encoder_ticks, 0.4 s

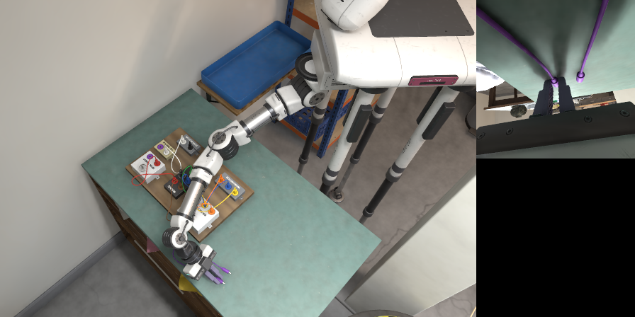R joints -20 71 -84 47 -62 75 92, 584 557 16, -59 40 -70, -57 -83 0, 11. Torso joints 690. Base. Camera 561 946 1385, -5 -54 -84, -100 5 2
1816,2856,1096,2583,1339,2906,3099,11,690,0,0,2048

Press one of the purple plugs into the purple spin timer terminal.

1857,2890,1095,2671,1338,2901,3171,0,690,0,0,2048
